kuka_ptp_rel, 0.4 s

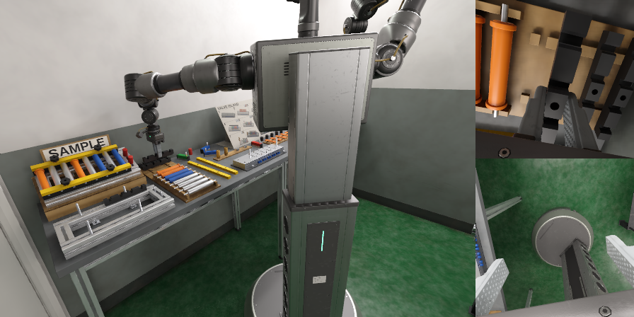R joints 170 34 -146 144 -44 38 -138, 317 -283 423, 0 0 -100, -62 -78 0, 110. L joints 77 73 -96 70 -71 2 38, 423 664 98, 0 0 -100, 76 65 1, 20. Torso joints 806. Base. Camera -780 267 525, 93 -2 -38, -5 -100 -7

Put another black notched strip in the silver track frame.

R: PTP_REL {A1 -0.16, A2 -0.05, A3 -0.04, A4 -0.15, A5 -0.03, A6 -0.03, A7 -0.12}
L: PTP_REL {A1 -0.10, A2 14.35, A3 3.30, A4 27.87, A5 -3.31, A6 -4.64, A7 12.77}
L: GRIP(14.9)
